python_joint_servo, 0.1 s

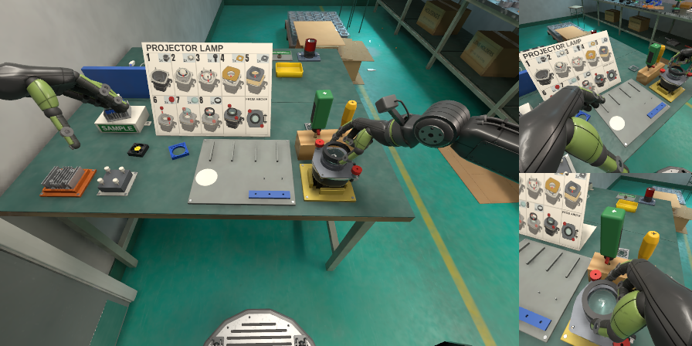R joints 76 67 -82 109 77 -44 57, 507 -212 134, -4 51 -86, 100 -1 -6, 39, tips 13 14 124, 18 90 124, 6 45 63, -10 43 56, -22 42 51. L joints 54 71 -26 100 111 -80 17, 440 292 288, -21 -54 -82, -93 36 1, 96, tips 15 12 123, 21 -106 124, 4 -106 125, -13 -107 122, -28 -104 102. Torso joints 397. Base. Head -1 51. Camera 98 -1 553, 63 -1 -78, -2 -100 0
right.servo_j([1.325, 1.176, -1.426, 1.910, 1.338, -0.759, 0.995])
right.gripper.move(0.039)
right.move_thumb(0.013, 0.014, 0.124)
right.move_index(0.018, 0.090, 0.124)
right.move_middle(0.006, 0.045, 0.063)
right.move_ring(-0.010, 0.043, 0.056)
right.move_little(-0.022, 0.042, 0.051)
left.servo_j([0.935, 1.233, -0.452, 1.741, 1.933, -1.390, 0.294])
left.gripper.move(0.096)
left.move_thumb(0.015, 0.012, 0.123)
left.move_index(0.021, -0.106, 0.124)
left.move_middle(0.004, -0.106, 0.125)
left.move_ring(-0.013, -0.107, 0.122)
left.move_little(-0.028, -0.104, 0.102)
torso.move(0.397)
base.move(0.000, 0.000, 0.000)
head.move(-0.015, 0.887)

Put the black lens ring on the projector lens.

right.servo_j([1.313, 1.172, -1.430, 1.904, 1.336, -0.753, 1.002])
right.gripper.move(0.023)
right.move_thumb(0.021, 0.059, 0.109)
right.move_index(0.021, 0.031, 0.106)
right.move_ring(-0.011, 0.043, 0.055)
